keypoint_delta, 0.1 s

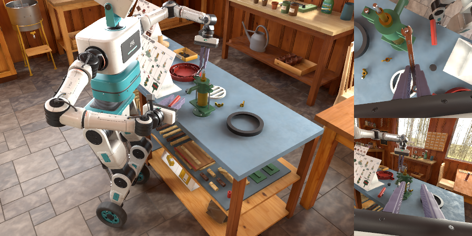R -7 699 1088, 46 14 88, 89 -1 -46, 40. L 141 816 1628, -13 96 -23, -93 -3 38, 12. Base. Camera 1037, -1 59 81, 100 1 0

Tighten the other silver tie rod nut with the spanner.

R501501499501500500501500500 L510498495517501491494499499 B500500500
